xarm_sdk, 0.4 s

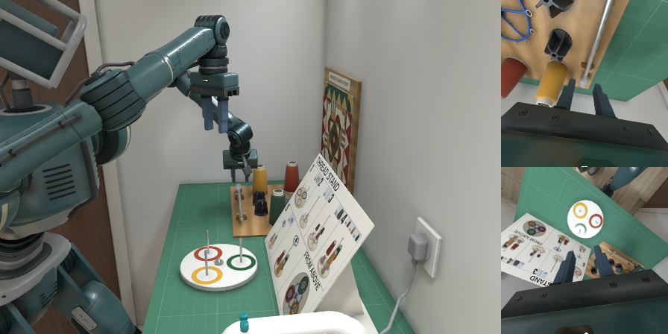R 395 151 380, 0 -1 -100, -87 50 -1, 36. L 358 545 100, -12 47 -87, -97 -25 0, 34. Base. Camera 656 -734 605, -19 92 -33, 98 20 -1
right.set_servo_cartesian([395.4, 150.5, 380.2, -179.7, -0.2, -119.9])
right.set_gripper_position(275)
left.set_servo_cartesian([358.5, 544.7, 99.6, 179.8, 29.2, -75.6])
left.set_gripper_position(260)
base.move(0.0, 0.0, 0.0)

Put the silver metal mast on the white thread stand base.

right.set_servo_cartesian([395.7, 150.2, 380.0, -179.7, -0.2, -119.9])
left.set_servo_cartesian([355.7, 540.3, 86.2, 179.5, 38.5, -75.0])
base.move(-0.2, -0.1, 0.0)
